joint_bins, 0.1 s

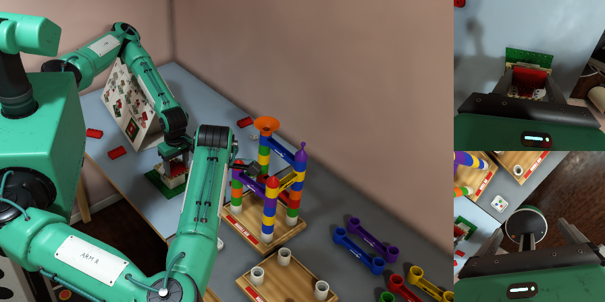R joints 96 39 -82 117 99 -98 79, 484 -130 369, 0 0 -100, 0 -100 0, 110. L joints 67 71 -99 129 64 -72 7, 382 317 95, -1 0 -100, -83 -56 1, 62. Torso joints 667. Base. Camera 436 -920 1234, 7 75 -65, 100 -8 2

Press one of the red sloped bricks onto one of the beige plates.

128 128 128 128 128 128 128 255 128 128 128 127 128 128 127 121 128 128 128 128
